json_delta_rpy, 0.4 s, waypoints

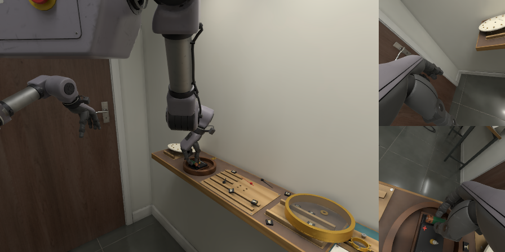R 482 -217 42, 14 -19 -97, -41 88 -23, 1, tips 15 35 124, 21 57 125, 5 45 63, -12 42 56, -28 40 51. L 403 223 199, 0 0 -100, -100 0 0, 96, tips 15 12 123, 26 -105 124, 5 -106 125, -16 -106 122, -40 -102 103. Base. Camera -400 -299 466, 96 11 -28, 11 -99 0

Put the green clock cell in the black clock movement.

{"right": {"position": {"x": 1.2, "y": 2.8, "z": -2.0}, "rotation": {"roll": -0.1, "pitch": 0.1, "yaw": 0.6}, "grip": 0.00, "thumb": {"thumb_x": 3.5, "thumb_y": 12.9, "thumb_z": -4.0}, "index": {"index_x": -0.9, "index_y": -12.5, "index_z": -5.4}, "middle": {"middle_x": 0.0, "middle_y": 0.1, "middle_z": 0.0}, "ring": {"ring_x": 0.2, "ring_y": -0.3, "ring_z": 0.6}, "little": {"little_x": 0.2, "little_y": 0.1, "little_z": -0.1}}, "left": {"position": {"x": -0.2, "y": -0.1, "z": -0.1}, "rotation": {"roll": -0.1, "pitch": 0.1, "yaw": 0.0}}, "base": {"forward": 0.1, "left": 0.0, "turn_left": 0.0}}
